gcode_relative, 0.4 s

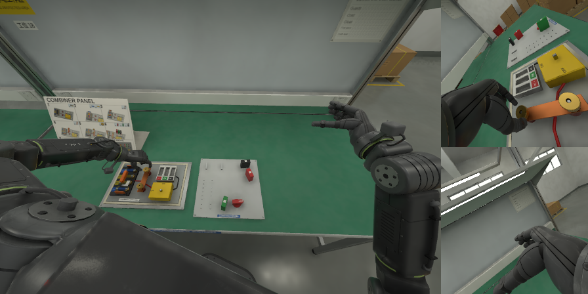R 539 -107 1281, 42 87 -26, 91 -41 9, 81, tips 13 -10 103, 18 89 104, 3 90 105, -11 90 102, -24 88 86. L 361 502 920, 0 1 -100, -70 72 1, 18, tips 14 -19 104, 13 -60 106, 6 -38 53, -9 -36 47, -18 -35 42. Base. Camera 125 30 1548, 59 23 -77, 37 -93 0

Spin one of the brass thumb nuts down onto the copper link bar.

T2 G91 G1 X-0.5 Y-0.6 Z14.7 A0.0 B0.0 C0.0 S22.8
T2 M100 (thumb) -0.5 1.3 0.0
T2 M100 (index) 0.1 -1.7 -0.5
T2 M100 (middle) -1.0 0.3 6.3
T2 M100 (ring) 0.3 2.0 8.0
T2 M100 (little) 0.5 2.1 6.5
